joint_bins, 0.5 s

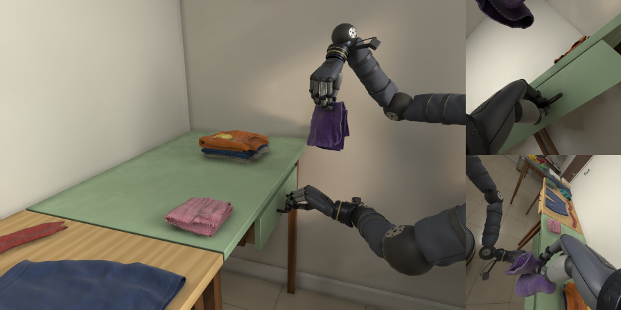R joints 79 37 -33 87 93 -106 -22, 537 -198 1021, 0 0 -100, 32 95 0, 3, tips 15 35 125, 21 53 126, 9 54 127, -13 48 122, -27 49 109. L joints 51 -4 -94 65 -49 -78 107, 631 -124 715, 88 -1 -48, -48 2 -88, 0, tips 15 -44 123, 21 -51 125, 4 -47 123, -12 -48 122, -28 -57 110. Torso joints 519. Base. Camera 404 824 1201, 38 -87 -31, -92 -39 -4

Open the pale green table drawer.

128 128 128 128 128 128 128 0 128 128 128 128 128 128 128 128 128 128 128 128 128 128 128 113 134 134 153 114 117 112 0 128 128 129 128 128 128 128 128 128 128 128 128 128 128 128 128 128 128 128
